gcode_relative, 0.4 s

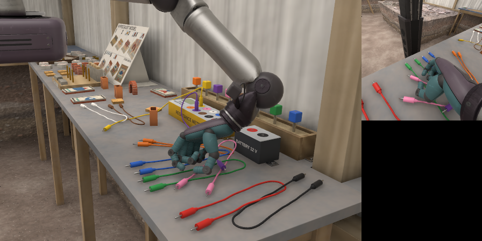R 344 -241 19, -42 -28 -87, -56 83 1, 9, tips 17 30 106, 18 64 108, 7 44 74, -10 40 66, -21 39 60. Base. Camera 28 -824 352, 43 85 -31, 89 -45 1

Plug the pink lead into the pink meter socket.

G91 G1 X-10.5 Y-11.2 Z-10.2 A-0.3 B-0.4 C-4.0 S9.5
